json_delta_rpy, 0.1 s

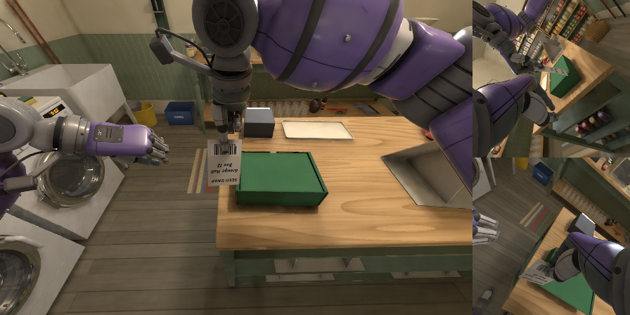R 435 24 1067, -38 0 -93, 93 0 -38, 0, tips 15 40 124, 17 49 125, 6 45 62, -10 43 56. L 431 185 1020, 40 -18 -90, -10 97 -24, 0, tips 15 -36 125, 16 -57 126, 6 -44 74, -10 -40 66. Base. Head 0 46. Camera 173 -1 1298, 70 0 -72, 0 -100 0

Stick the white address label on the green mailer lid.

{"base": {"forward": 0.7, "left": -14.8, "turn_left": -0.1}}
